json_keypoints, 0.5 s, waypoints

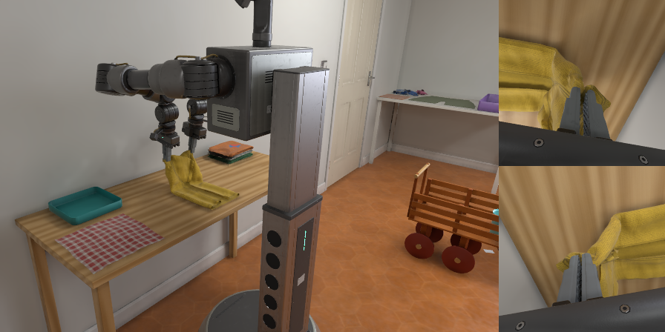R 486 -59 156, 16 7 -98, -99 -3 -16, 3. L 482 84 155, 17 -6 -98, 99 3 17, 6. Base. Camera -729 986 692, 60 -72 -36, -76 -65 3
{"right": {"points": [466.8, -67.5, 274.6, 497.5, -58.7, 158.4, 474.9, -59.4, 154.6]}, "left": {"points": [462.2, 91.3, 273.2, 495.3, 84.4, 157.3, 469.3, 83.6, 153.0]}, "base": [0.0, 0.0, 0.000]}

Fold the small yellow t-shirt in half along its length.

{"right": {"points": [401.6, -70.5, 288.9, 445.0, -60.8, 177.0, 425.1, -61.5, 171.1]}, "left": {"points": [397.2, 90.1, 286.8, 444.4, 82.5, 175.8, 418.6, 81.9, 168.2]}}
